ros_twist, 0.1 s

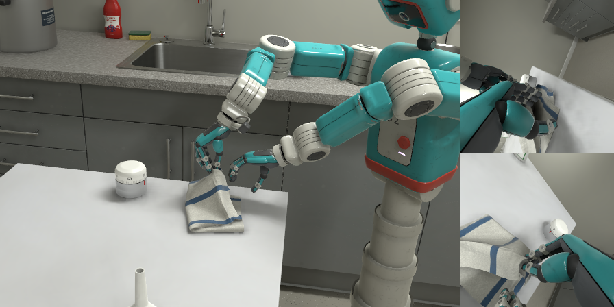R 486 -133 992, 3 19 -98, 84 -54 -8, 0, tips 11 21 83, 17 30 82, 3 32 84, -8 29 80, -17 30 72. L 419 -105 954, 37 -16 -92, -47 82 -33, 36, tips 9 -8 82, 14 -54 83, 3 -54 83, -8 -54 81, -18 -55 72. Camera 996 592 1452, -55 -71 -43, -80 60 4

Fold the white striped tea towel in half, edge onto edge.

right_twist: {linear: {x: 0.000, y: 0.000, z: 0.000}, angular: {x: 0.00, y: 0.00, z: 0.00}}
right_gripper: {position: 0.000}
right_thumb: {thumb_x: 0.000, thumb_y: 0.000, thumb_z: 0.000}
right_index: {index_x: 0.000, index_y: 0.000, index_z: 0.000}
right_middle: {middle_x: 0.000, middle_y: 0.000, middle_z: 0.000}
right_ring: {ring_x: 0.000, ring_y: 0.000, ring_z: 0.000}
right_little: {little_x: 0.000, little_y: 0.000, little_z: 0.000}
left_twist: {linear: {x: -0.004, y: -0.021, z: 0.001}, angular: {x: 0.61, y: -0.31, z: -0.08}}
left_gripper: {position: 0.036}
left_thumb: {thumb_x: 0.000, thumb_y: 0.000, thumb_z: 0.000}
left_index: {index_x: 0.000, index_y: 0.000, index_z: 0.000}
left_middle: {middle_x: 0.000, middle_y: 0.000, middle_z: 0.000}
left_ring: {ring_x: 0.000, ring_y: 0.000, ring_z: 0.000}
left_little: {little_x: 0.000, little_y: 0.000, little_z: 0.000}
